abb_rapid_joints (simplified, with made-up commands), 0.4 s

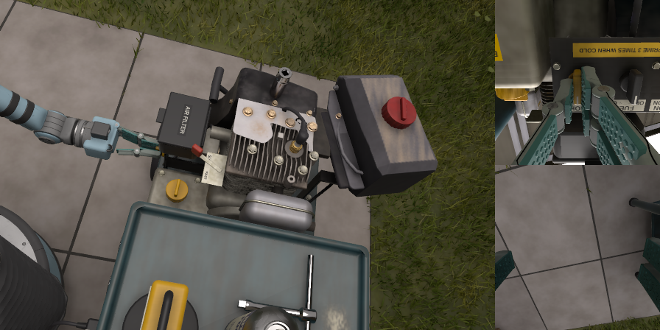R joints 34 0 81 0 -115 0, 454 -212 528, 0 0 -100, 0 100 0, 120. L joints -23 28 60 31 48 6, 320 469 468, 97 23 0, -23 97 0, 7. Torso joints 42. Camera 513 90 1329, 2 46 -89, 91 36 21
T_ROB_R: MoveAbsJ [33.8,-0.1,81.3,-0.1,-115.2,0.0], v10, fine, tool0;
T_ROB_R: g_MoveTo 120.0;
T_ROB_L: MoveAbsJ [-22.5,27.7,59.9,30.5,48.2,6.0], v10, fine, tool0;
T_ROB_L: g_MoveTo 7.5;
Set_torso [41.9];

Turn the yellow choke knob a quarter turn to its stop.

T_ROB_R: MoveAbsJ [33.8,0.0,81.3,0.0,-115.1,0.0], v10, fine, tool0;
T_ROB_L: MoveAbsJ [-22.6,27.7,60.3,30.7,47.9,0.7], v10, fine, tool0;
T_ROB_L: g_MoveTo 0.0;
